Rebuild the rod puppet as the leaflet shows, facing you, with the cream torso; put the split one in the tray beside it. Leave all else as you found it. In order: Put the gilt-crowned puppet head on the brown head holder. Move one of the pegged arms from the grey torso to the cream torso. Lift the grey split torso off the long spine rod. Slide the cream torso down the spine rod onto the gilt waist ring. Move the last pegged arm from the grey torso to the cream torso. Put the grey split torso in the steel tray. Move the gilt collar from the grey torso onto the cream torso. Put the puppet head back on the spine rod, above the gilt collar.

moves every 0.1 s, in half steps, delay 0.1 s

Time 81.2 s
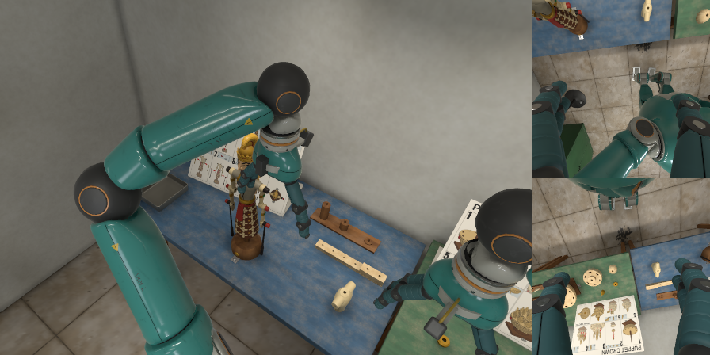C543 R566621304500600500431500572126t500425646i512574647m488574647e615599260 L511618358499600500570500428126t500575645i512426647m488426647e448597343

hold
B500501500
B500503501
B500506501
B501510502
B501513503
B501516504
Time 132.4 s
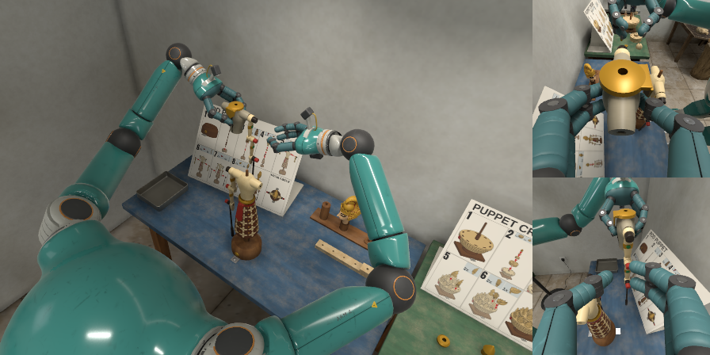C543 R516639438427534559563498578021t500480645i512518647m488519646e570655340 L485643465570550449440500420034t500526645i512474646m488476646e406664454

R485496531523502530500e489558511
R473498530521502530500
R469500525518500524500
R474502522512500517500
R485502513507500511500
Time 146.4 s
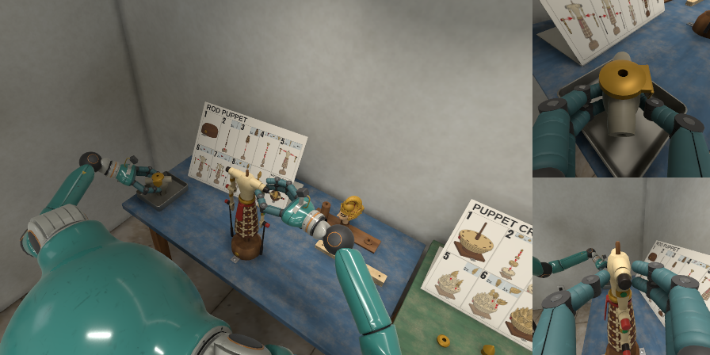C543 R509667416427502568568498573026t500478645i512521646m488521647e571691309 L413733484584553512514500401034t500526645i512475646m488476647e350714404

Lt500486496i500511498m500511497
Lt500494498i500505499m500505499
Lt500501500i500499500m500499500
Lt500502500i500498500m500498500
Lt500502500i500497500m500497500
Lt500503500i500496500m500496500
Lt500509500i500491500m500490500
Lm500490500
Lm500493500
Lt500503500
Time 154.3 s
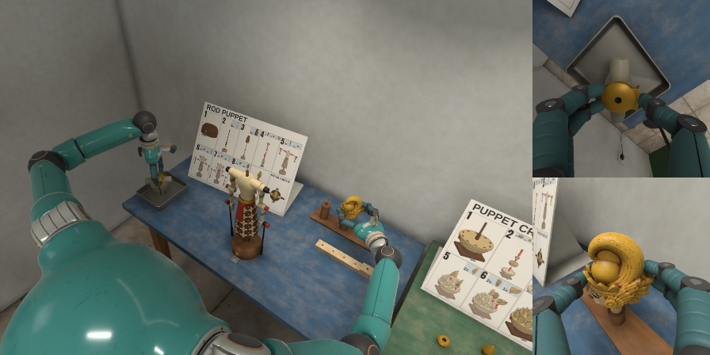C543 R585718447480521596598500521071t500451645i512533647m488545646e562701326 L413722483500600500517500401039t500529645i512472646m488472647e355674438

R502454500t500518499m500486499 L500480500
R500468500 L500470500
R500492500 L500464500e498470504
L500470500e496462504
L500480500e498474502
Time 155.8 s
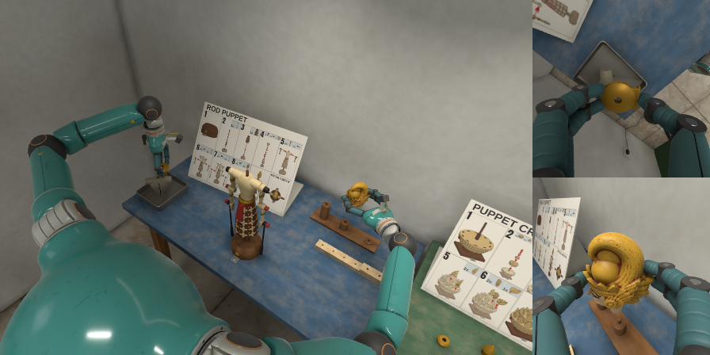C543 R585697444472521594596499529071t500451645i512533647m488545647e568691323 L423703477500600500507500400039t500529645i512472646m488472647e359661442

R459420468500478500500 L565432454500520500500e542456522
R447426465500476500500 L565432454500520500500e550458523
R441424464502476500500 L567430454500520498500e554458521
R437432464500476502500 L567434452498520500500e556456520
R437432464500476500500 L565432454500520500500e559448516
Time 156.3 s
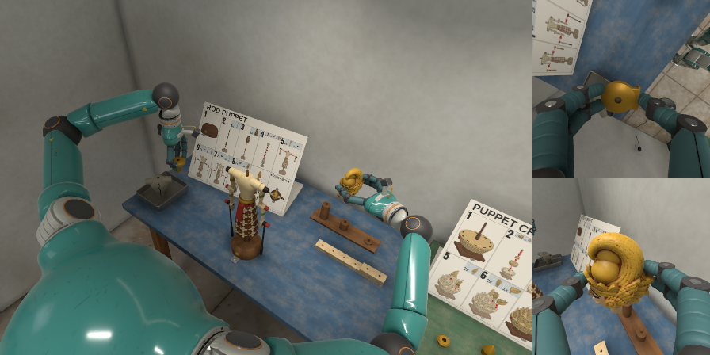C543 R573676435454521586588499547071t500451645i512533647m488545647e573682317 L441685464500600501488501401039t500529645i512472646m488472647e371649448

R437430464500476500500 L565432454500520498500e559446512
R437428464500476500500e504482498 L567432452500522498500e562444506
R437432464500478500500e508472499 L563434456500520500500e562440502
R437432466500476500500 L554446463500516500500e551442495
R437428466500476500500 L545458468500512498500e541450492
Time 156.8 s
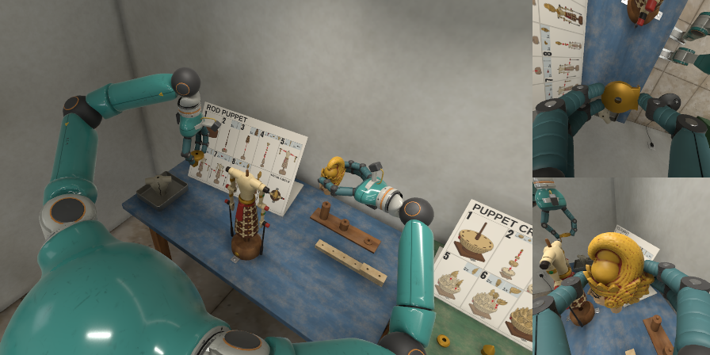C543 R555657425437521574576499565071t500451645i512533647m488545647e576675315 L458667452500600501469501405039t500529645i512472646m488472647e388634450

R437430466500476500500 L539464472500510498500e537460492
R439436466500478500500 L539466472500510498500e537466492
R451444471500482500500 L552464463500514498500e551462489
R466460481500486502500 L565466452500518500500e564458484
R483480490 L571478449500520500500e570468485
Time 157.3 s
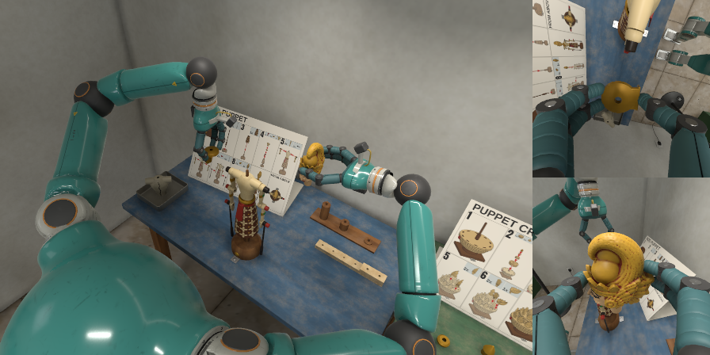C543 R538639415423522560561499579071t500451645i512533647m488545647e577667318 L471656443502600501458502409039t500529645i512472646m488472647e400623448

L571490449500522498500e570482487
L571500449500520498500
L567506448500516500500
L554504459500510498500
L535502473
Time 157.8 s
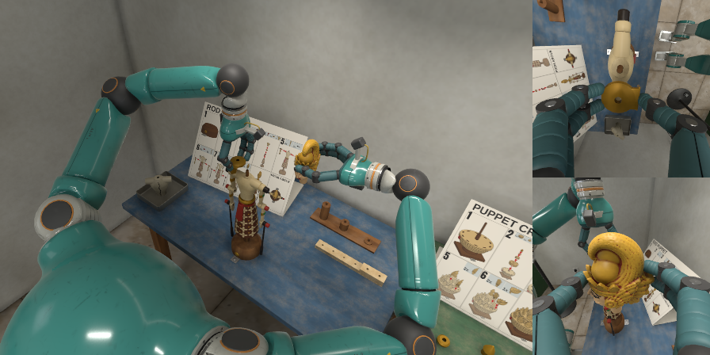C543 R536637414421521557559500581071t500451645i512533647m488545647e577666319 L490653429501600501442502418039t500529645i512472646m488472647e420618444

L515500487
hold
hold
hold
L500502502
L500504504502498500500
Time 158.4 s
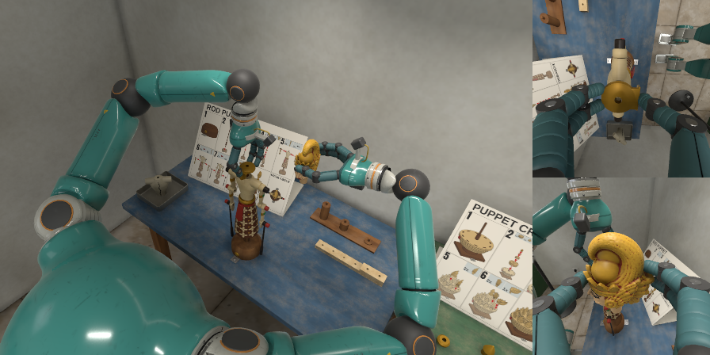C543 R536637414421521557559500581071t500451645i512533647m488545647e577666319 L495654425503600501441502419039t500529645i512472646m488472647e425617443

L500508504
L500508502
L500510502
L500510500
L500510500
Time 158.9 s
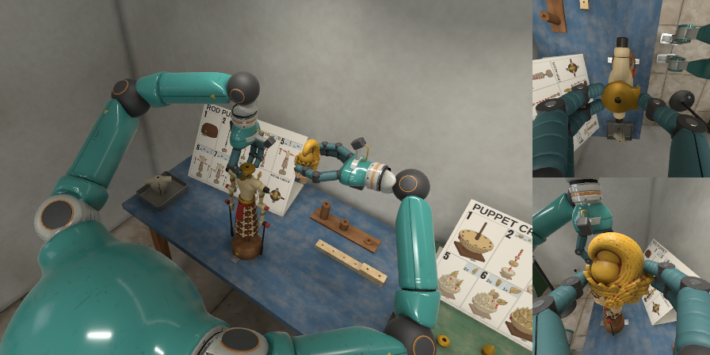C543 R536637414421521557559500581071t500451645i512533647m488545647e577666319 L495655426503600502442503419039t500529645i512472646m488472647e425618443

L500510500
L500510500
L500510500
L500510500
L500510500
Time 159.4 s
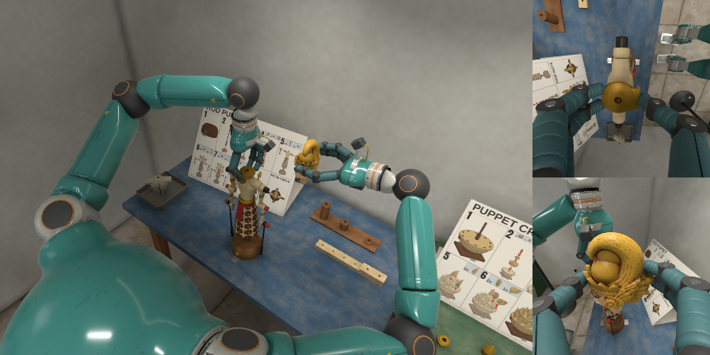C543 R536637414421521557559500581071t500451645i512533647m488545647e577666319 L495658426503600502442503419039t500529645i512472646m488472647e424620444

L500510500
L500510500
hold
L500502500
hold
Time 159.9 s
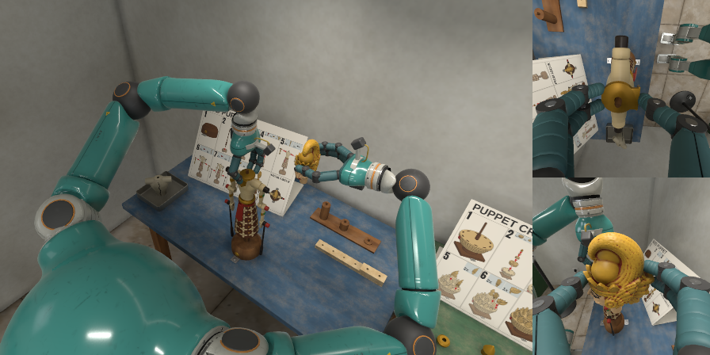C543 R536637414421521557559500581071t500451645i512533647m488545647e577666319 L495661426502600502442503419039t500529645i512472646m488472647e424621444

hold
Lt500492499i500506499m500507499
Lt500501500i500501500m500501500
Lt500501500i500498500m500499500
Lt500502500i500497500m500497500
Lt500503500i500496500m500496500
Lt500506500i500494500m500493500
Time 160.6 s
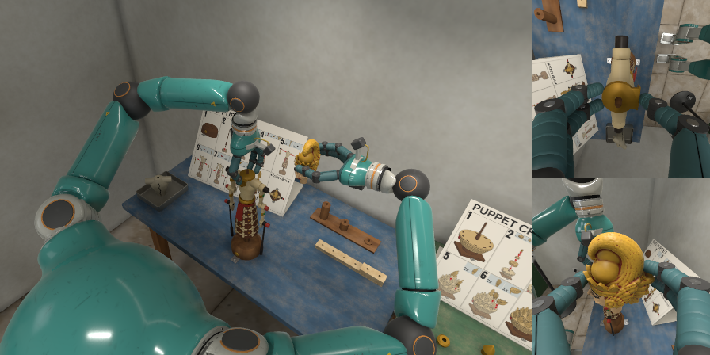C543 R536637414421521557559500581071t500451645i512533647m488545647e577666319 L495661426502600502442503419044t500531646i512470647m488470647e424621444

hold
hold
Lm500499499
hold
L500494500
L500482500
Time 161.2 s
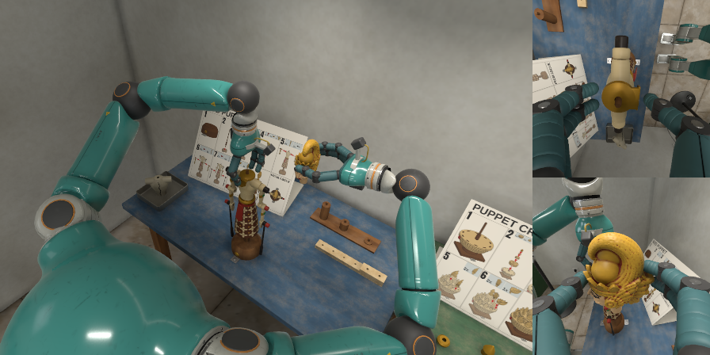C543 R536637414421521557559500581071t500451645i512533647m488545647e577666319 L495661426502600502442503419055t500537646i512464647m488464647e424621444

L494470503498500498500
L487464511495500493500e474488501
L474468522489502487500e447496511
L461482532482502478500
L452494540478500474500
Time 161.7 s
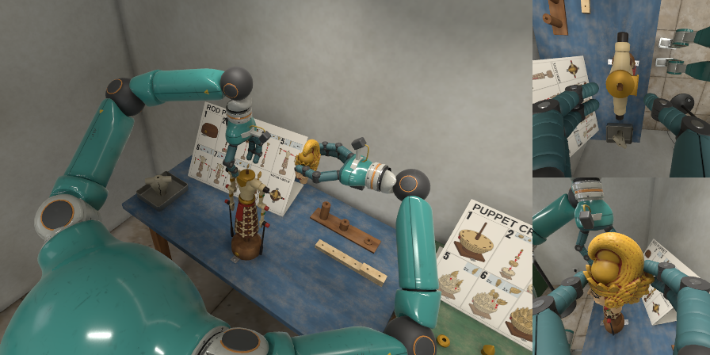C543 R536637414421521557559500581071t500451645i512533647m488545647e577666319 L492653428508600498442503419055t500537646i512464647m488464646e419619445

L450496541476500474500
L454496536476502474500
L461500530476502474500
R488500503 L465502527477500472500
R467502509 L467504525477500472500
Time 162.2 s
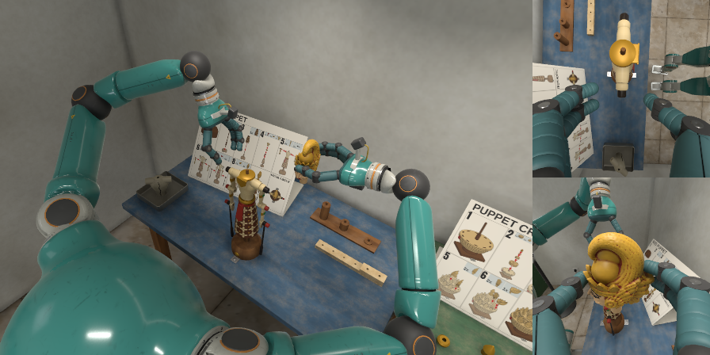C543 R536637414421521557559500581071t500451645i512533647m488545647e577666319 L481652437532592477441500419055t500537646i512464647m488464646e393628449

R442502516 L469504525479500472500
R417502524 L474506522479500472500e433522485
R405502527 L476510518479500472500e435518482
R405502527 L478514516479500472500
R415504530 L481512514479500472500
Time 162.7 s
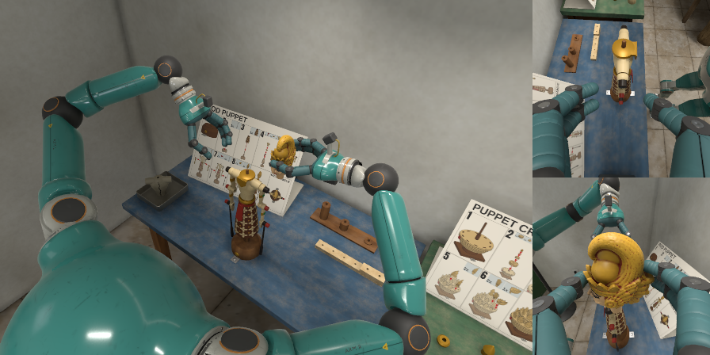C543 R519638419421521557559500581071t500451645i512533647m488545647e575666324 L473653443555573460441500419055t500537646i512464647m488464646e374635446

R426504533 L483512512479500472500
R443504531 L485514513479500472500
R461502524 L485514511479500472500
R479502514 L487512509480500474500
R491500505 L489508507484500480500
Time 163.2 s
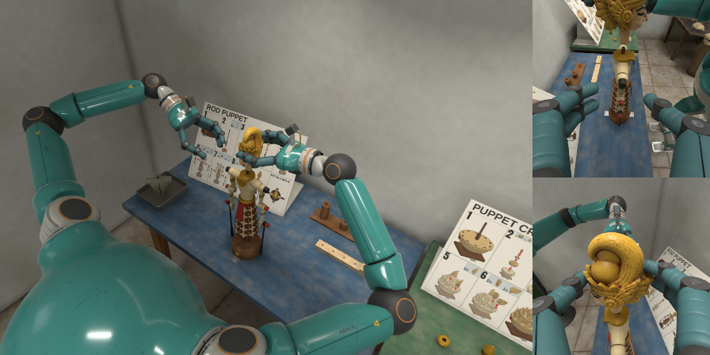C543 R501639427421521557559500581071t500451645i512533647m488545647e572665335 L469656446572546448441500419055t500537646i512464647m488464646e362640442

L494506503491500487500
hold
L500500500498500500500
hold
hold
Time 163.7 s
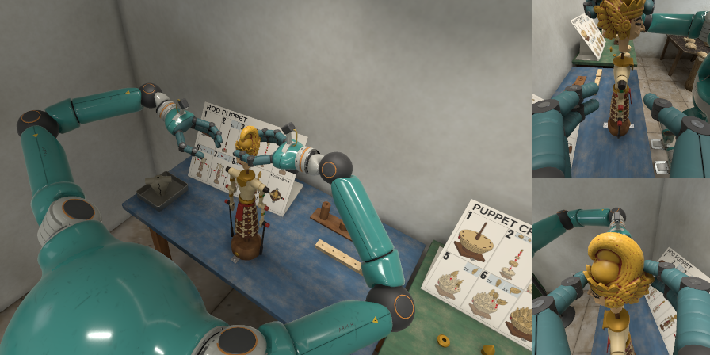C543 R500639428421521557559500581071t500451645i512533647m488545647e572665336 L468657447576534445441500419055t500537646i512464647m488464646e360642441

R502502500
R504506498500498500500
R504508498
R502508500
R500508500e503498494
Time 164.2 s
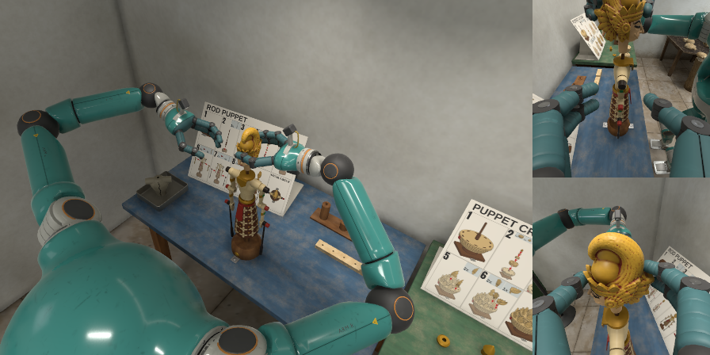C543 R501640428420521557558500581071t500451645i512533647m488545647e572666336 L468657447576534445441499419055t500537646i512464647m488464646e360642441

R498510500
R500508500
R500510500
R500510500
R500510500
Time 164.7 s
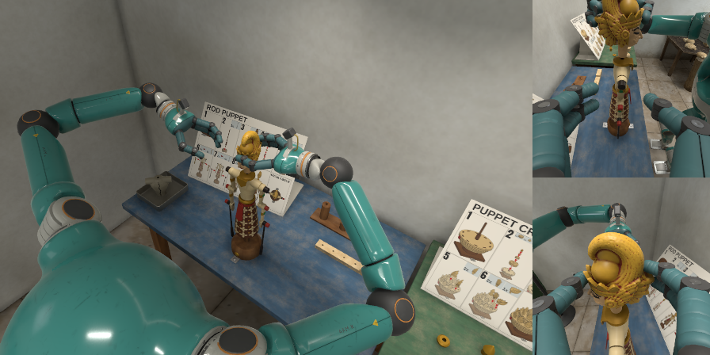C543 R501643428420521557558500581071t500451645i512533647m488545647e572666335 L468657447576534445441499419055t500537646i512464647m488464646e360642441

R500508500
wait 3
Rt500509500i500493499m500493500
Rt500499500i500499500m500500501
Rt500498500i500501500m500501500
Rt500498500i500503500m500503500
Rt500497500i500504500m500504500
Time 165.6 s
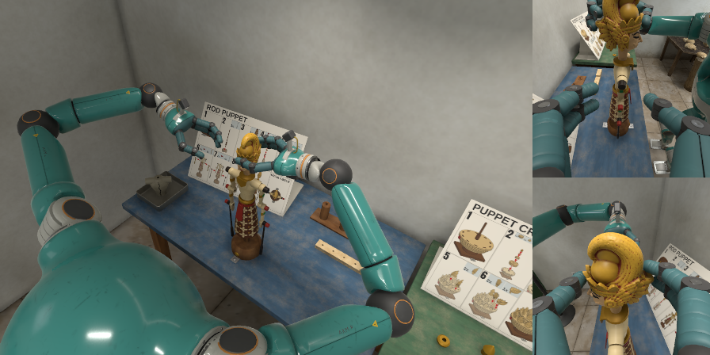C543 R501644428420521557558500581075t500448645i512534647m488546647e572668334 L468657447576534445441499419055t500537646i512464647m488464646e360642441

Rt500493500i500512500m500508500
Rt500491500i500521500m500510500
Rt500495500m500507500
Rt500499500
Rt500502500
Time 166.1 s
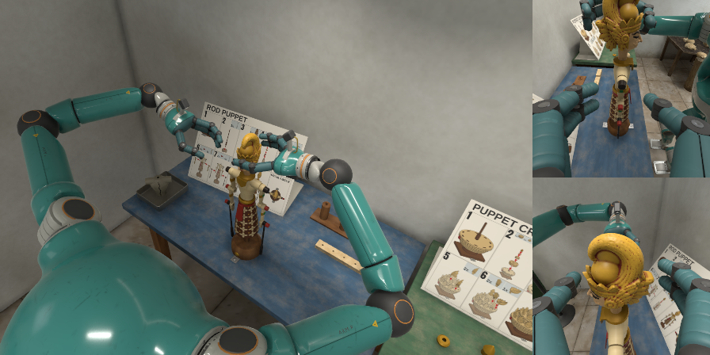C543 R501644428420521557558500581098t500440646i512554647m488556647e572668334 L468657447576534445441499419055t500537646i512464647m488464646e360642441

hold
hold
R507498495t500492500i500508500m500508500 L494498501t500508500i500491500m500492500
R519496486t500484500i500516500m500516500 L480496502t500517500i500483500m500483500
R535490473t500488501i500512500m500513500 L463492504t500522500i500477500m500476500
R552486461i500509499m500509499 L447488507t500527500i500478500m500475500
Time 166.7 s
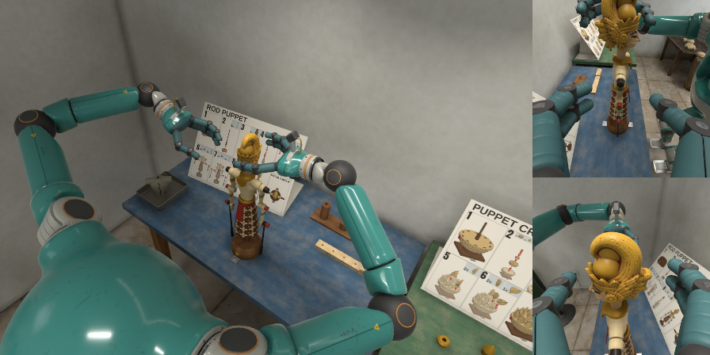C543 R503643426420521557558500581121t500431646i512568647m488569647e572668333 L465656447576534445441499419078t500548646i512453647m488453647e359641440

R552486459t500496499 L447486509t500524500i500477500m500481501
R538490465t500497499 L459490506t500514499m500488500
R523492472 L470494503t500505499i500492499m500493499
R520494476 L473496505
R523492474 L473494505e487498489
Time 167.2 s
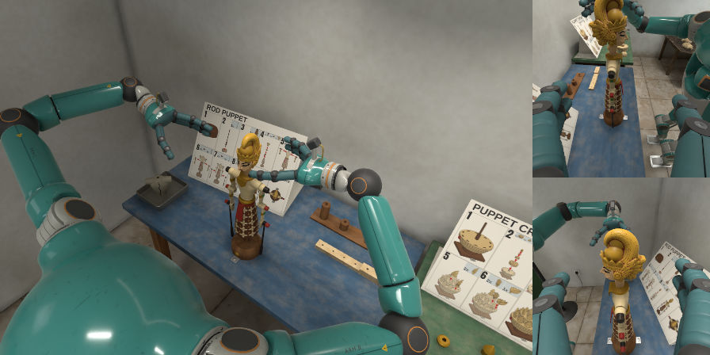C543 R514640416421521557558500581126t500425645i512574646m488574647e576668323 L453653449576534445442500419126t500574646i512426647m488428647e352636434

R524492464 L473494505e487508491
R525490452 L476496504m500499500e489506491
R525490446 L478496502e489506491
R523490450 L486494503e493502493
R518490456 Le498504500
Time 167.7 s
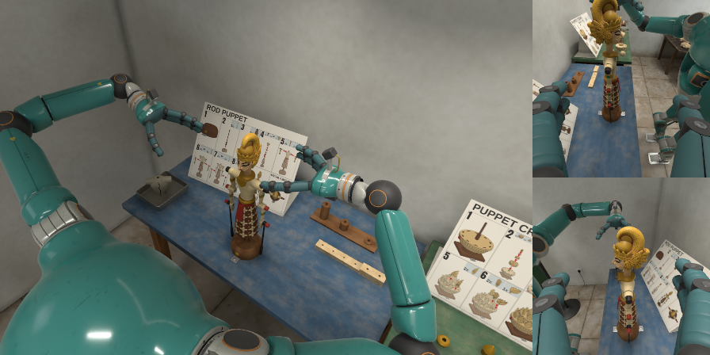C543 R520638404421521557558500581126t500425645i512574646m488574647e578668312 L447652450576534445441500419126t500575645i512426646m488426646e349637431

R513496473
R505498490
L500502500
hold
hold
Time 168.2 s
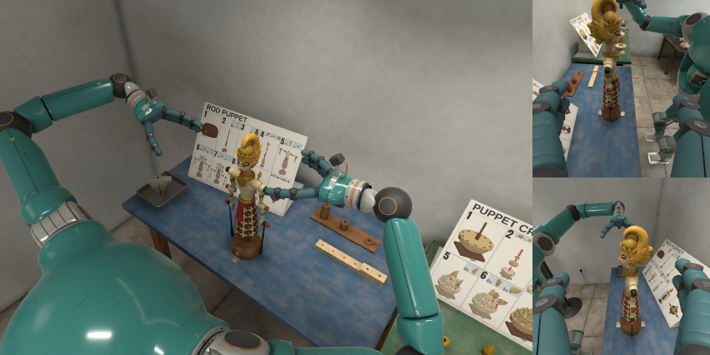C543 R522637400420521557558500581126t500425645i512574646m488574647e578667306 L447652450576534445441500419126t500575645i512426646m488426646e349637431

hold
hold
hold
hold
hold
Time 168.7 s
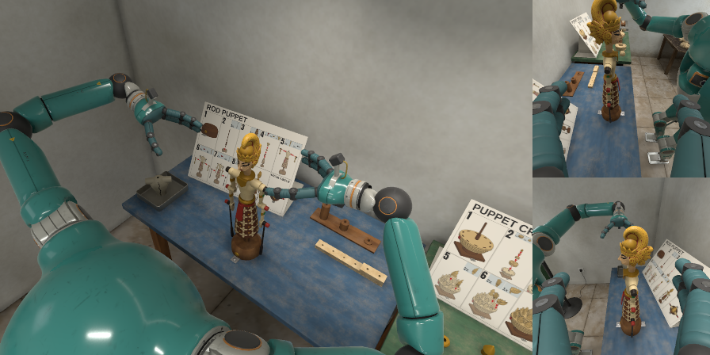C543 R522637400420521557558500581126t500425645i512574646m488574647e578667306 L447652450576534445441500419126t500575645i512426646m488426646e349637431

hold
hold
hold
hold
hold
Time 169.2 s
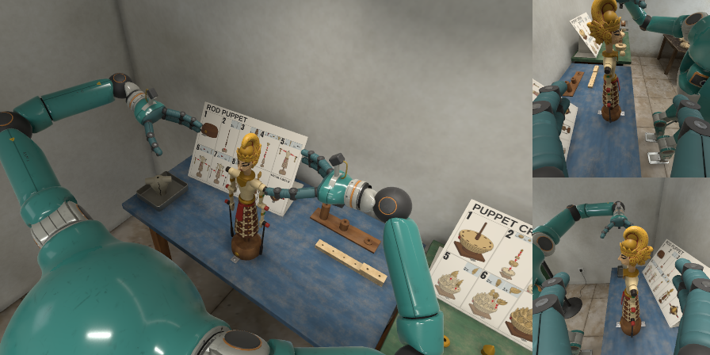C543 R522637400420521557558500581126t500425645i512574646m488574647e578667306 L447652450576534445441500419126t500575645i512426646m488426646e349637431

done
